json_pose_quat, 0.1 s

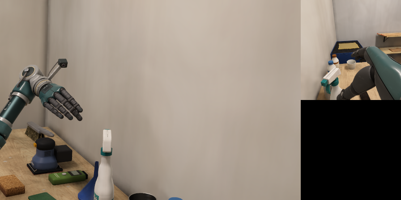R 551 -420 1193, -2 -78 -63, -85 -32 41, 96, tips 15 -12 123, 21 106 124, 4 106 125, -13 107 122, -29 105 102. Camera -534 -883 1492, 95 22 -20, 24 -97 8
{"arm": {"position": [0.551, -0.420, 1.193], "rotation": [0.378, 0.786, -0.445, 0.204], "gripper": 0.096, "thumb": [0.015, -0.012, 0.123], "index": [0.021, 0.106, 0.124], "middle": [0.004, 0.106, 0.125], "ring": [-0.013, 0.107, 0.122], "little": [-0.029, 0.105, 0.102]}}

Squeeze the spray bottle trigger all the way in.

{"done": true}
